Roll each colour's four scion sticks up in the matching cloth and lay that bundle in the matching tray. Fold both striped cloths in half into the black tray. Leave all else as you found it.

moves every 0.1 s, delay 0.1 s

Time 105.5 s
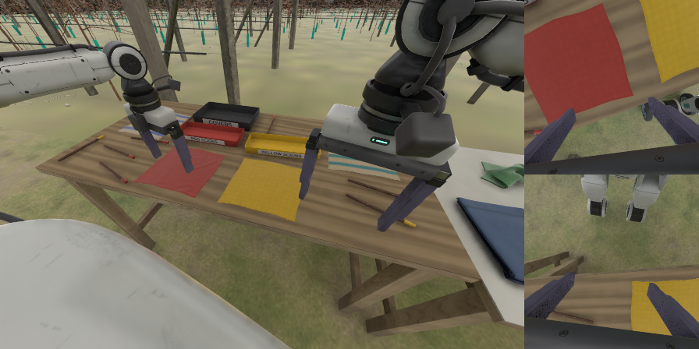C544 R534569293500600500412500548128e595514251 L430589348500600500588500452128e380523293 E529545

hold
E509498
E533493
E566486
E598480
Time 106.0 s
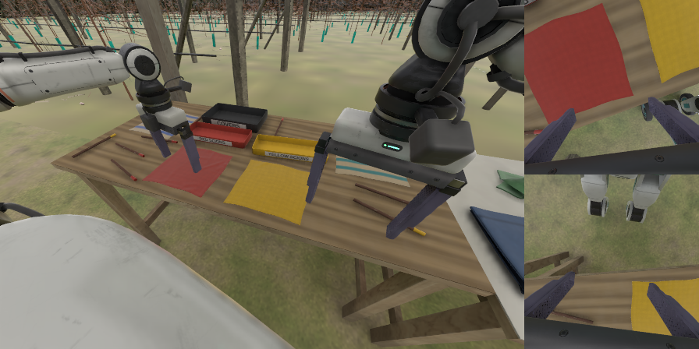C542 R545569286500600500422500562128e598514234 L453590358500600500578500438128e393524312 E539542

E619475
E626474
E617475
E593481
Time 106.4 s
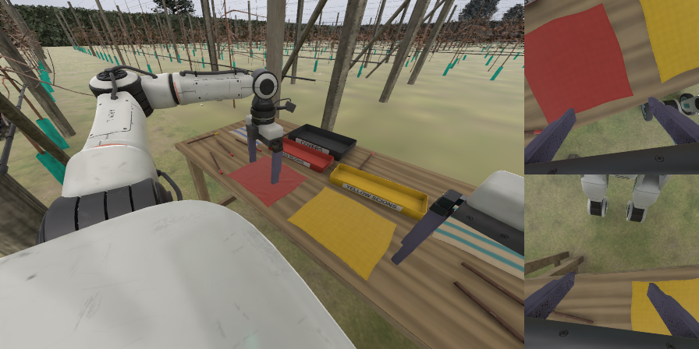C537 R567572257500600500458500591128e591517187 L518592364500600500542500409128e444526350 E566537

E558488
hold
hold
hold
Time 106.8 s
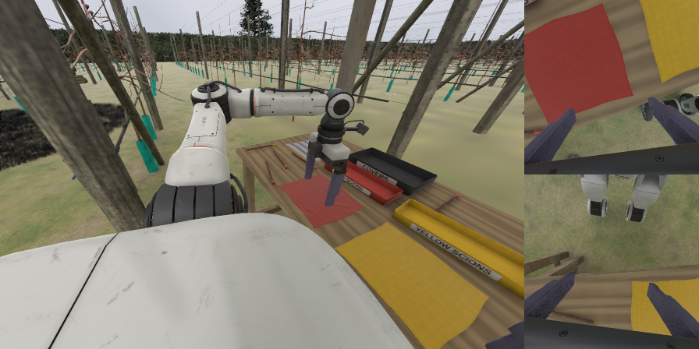C534 R572573243500600500477500597128e582518169 L545593357500600500523500403128e470527358 E577534

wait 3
E499501
E489516
E472542
E456567
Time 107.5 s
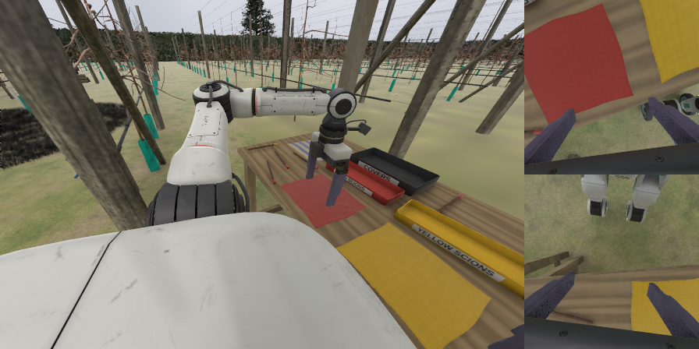C536 R572572245500600500475500597128e583517171 L542592358500600500525500403128e467526357 E576536

E452575
E462559
hold
hold
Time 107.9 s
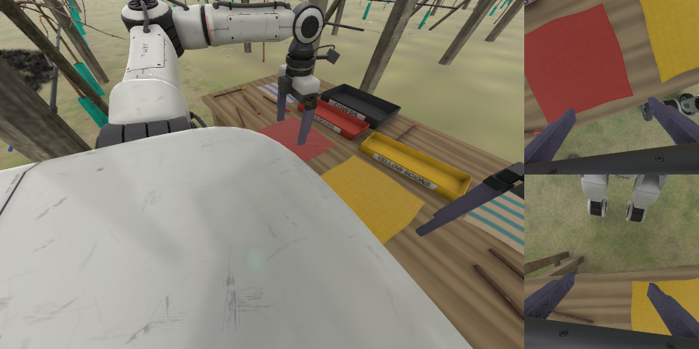C553 R567565261500600500458500591128e591510191 L517585367500600500542500409128e443519352 E565553

hold
hold
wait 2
R501500498500501500496 L500500499500501500496
R507502485500507500500 L502499496500506500500
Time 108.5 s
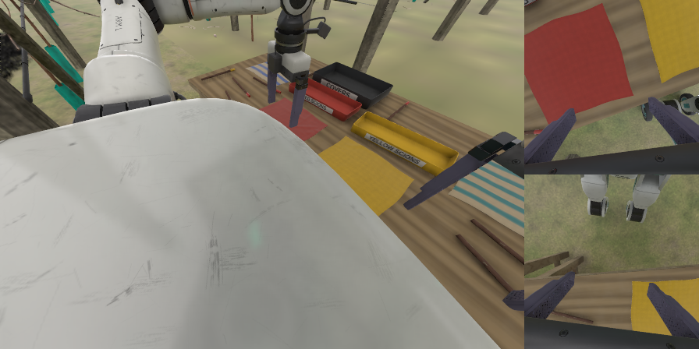C554 R567565262500600500457500590128e592510193 L514585368500600500543500410128e441519352 E564554

R513503472500513500491 L504498492500511500491
R516504466500515500500 L504498489500513500500
R517504465500516500494 L504498489500514500486
R516504466500516500500 L504498491500514500500
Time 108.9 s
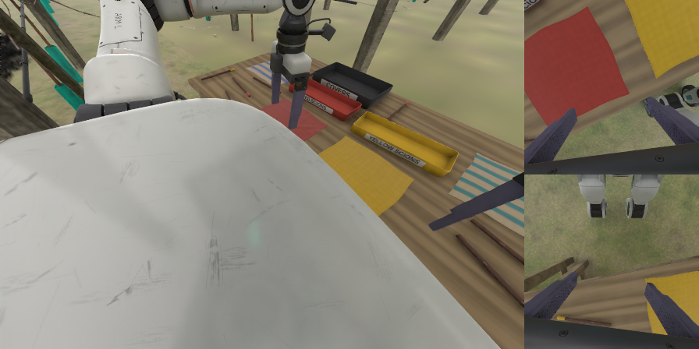C554 R573566249500600501478499597114e595511177 L516584364500600500526500403114e442517352 E564554

R516504466499515500496 L504498490500513500496
R516505466499515500500 L504498489500513500500
R516505466499516500495e497503463 L504498490500513500495
R516504466499516500500e495503463 L504498490500513500500
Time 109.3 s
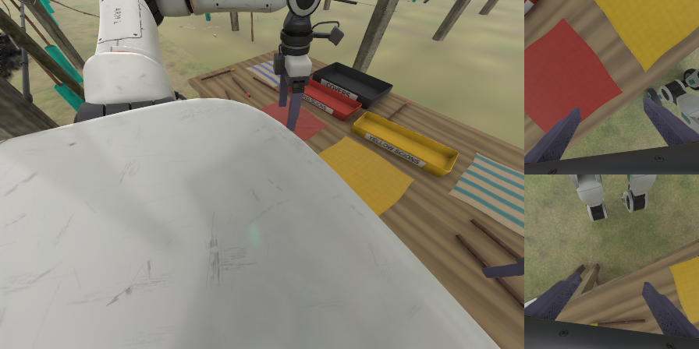C554 R581568233500600500502500600105e595514161 L518583359500600500505500400105e443514352 E564554

R516503466500516500496e493505464 L504498490500514500496
R517504466500516500500e492508465 L504498490500514500500
R517504466499515500495e490506466 L505498490500513500495
R516504466499515500500 L504498491500513500500
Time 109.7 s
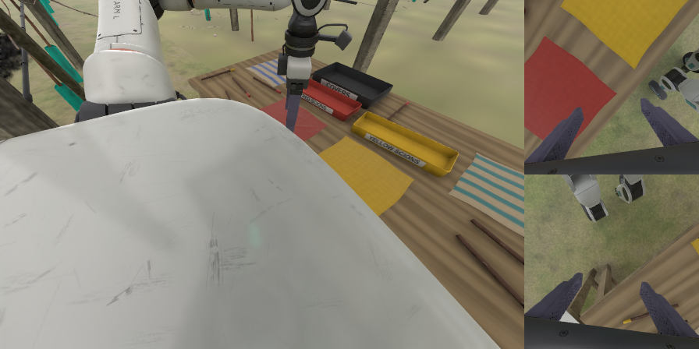C554 R587570220500600500523500597096e591517144 L519582355500600500487500401096e445512351 E564554

R516503467500516500496 L504498491500513500496
R516504466500516500500 L504498490500513500500
R516505466499515500495 L504498489500514500495
R516504466499515500500 L504498490500514500500
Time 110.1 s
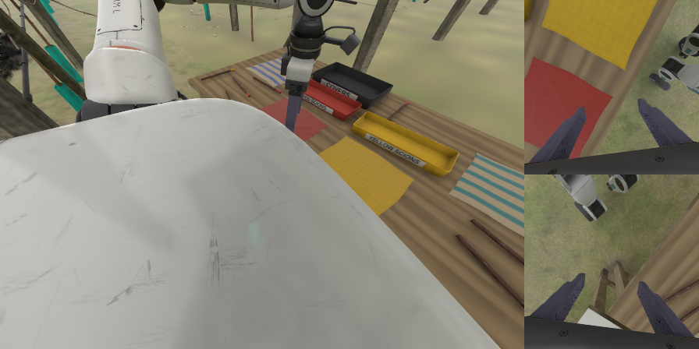C554 R594572205500600501546500589087e585521130 L521582351500600500466500406087e446509351 E564554

R516504467500516500495 L504498491500513500496
R516504466500516500500 L504498490499513500500
R517504466499516500496 L505498489499513500495
R516504466499515500500 L505498490500513500500
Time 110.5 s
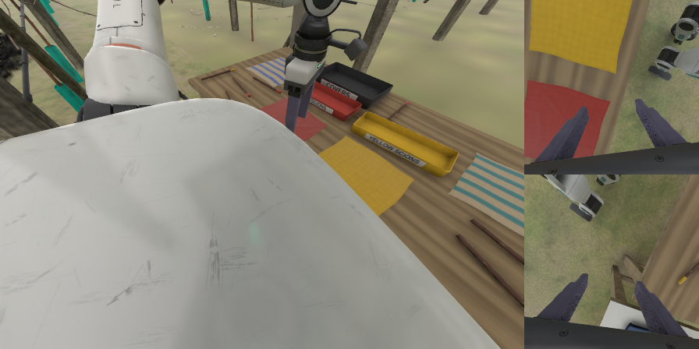C554 R602573190500600500566500575078e577525120 L523581346500600500448500415078e449507351 E564554

R516504466500515500495 L504498491500514500496
R516504466500516500500 L504498490500514500500
R516504466499516499496 L504498490500513500495
R517504467499515499500 L504498490500513500500
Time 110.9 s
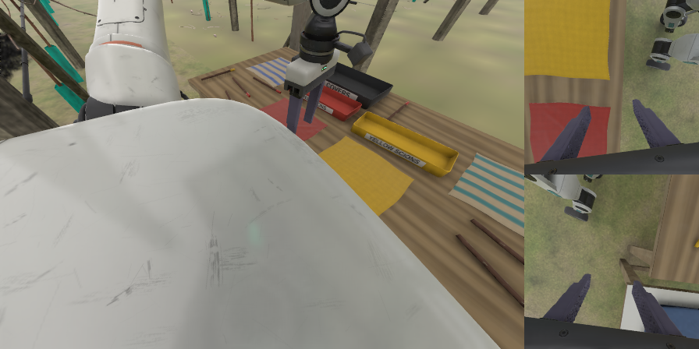C554 R609575175499600501582500557069e570528112 L525580342500600500431500428069e451504351 E564554

R517504467500515500495 L504499490500513500495
R516504466500516500500 L504498490500513500500
R516504466499516500496 L504498490500513500496
R516504466499516500500 L504498490499514500500
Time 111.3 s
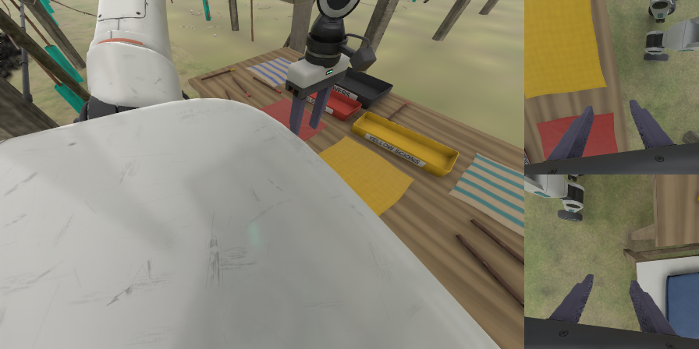C554 R616577160500600501594500535060e565531108 L527579338500600501417500444060e454502350 E564554

R515504469499514499500 L504498491499513500500
R509502481500509499500 L503499495500507499500
R503500494 L501500498
L500500500500500500500
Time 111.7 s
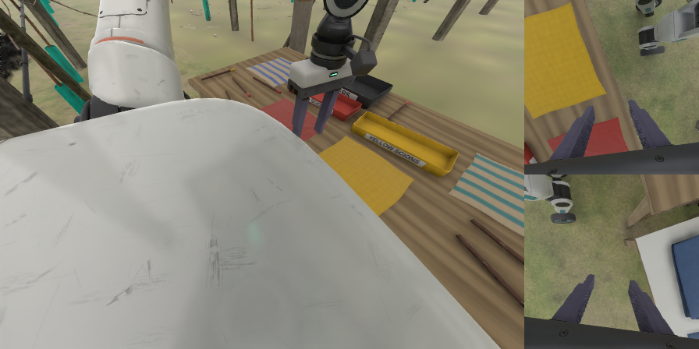C554 R621578149500600501598500519060e562531107 L528578335500600500410500456060e455501350 E564554

hold
hold
R500500500 E498500
E484499
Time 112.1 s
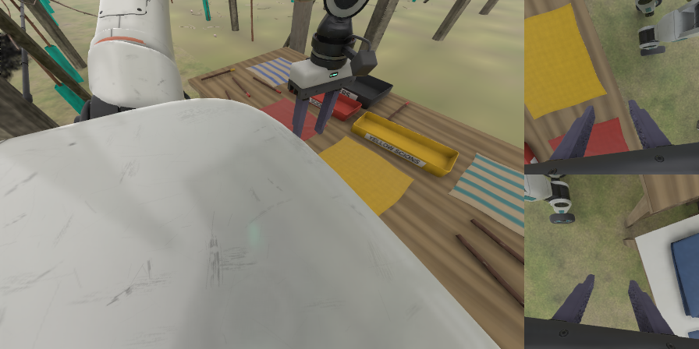C554 R621578149500600500598500519060e562531107 L528578335500600500410500456060e455501350 E564554

E458496
E425493
E394490
E371489
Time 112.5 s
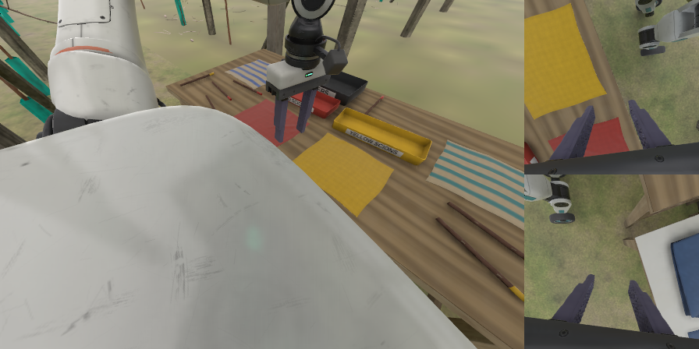C553 R635579176500600500592500539060e586532122 L506579338500600500421500438060e431501338 E552553

E359488
E360488
E373488
E398490
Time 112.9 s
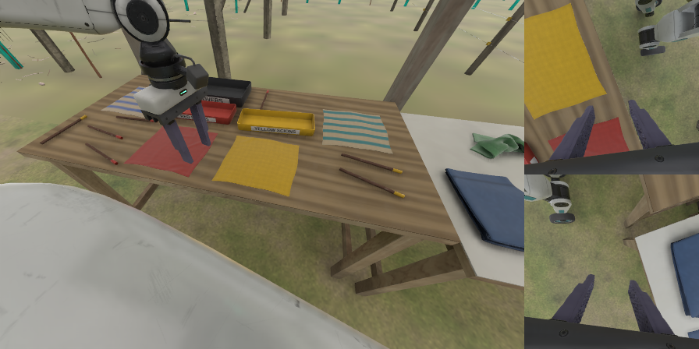C550 R638580271500600500548500588060e633533199 L436580317500600500477500403060e378502271 E514550

E431494
hold
hold
hold
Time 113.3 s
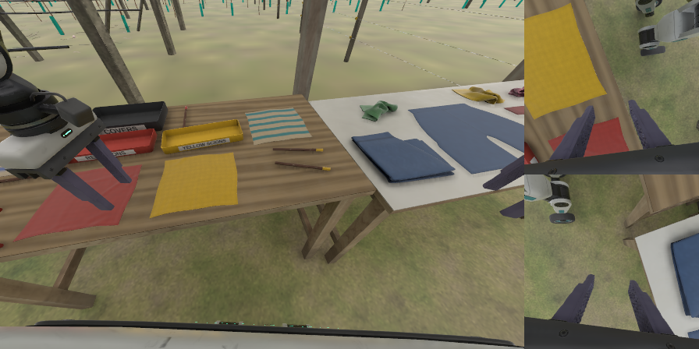C549 R624581302500600500526500597060e637533230 L417580300500600500500500400060e371503241 E500549

hold
hold
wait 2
B500500502
B500500507
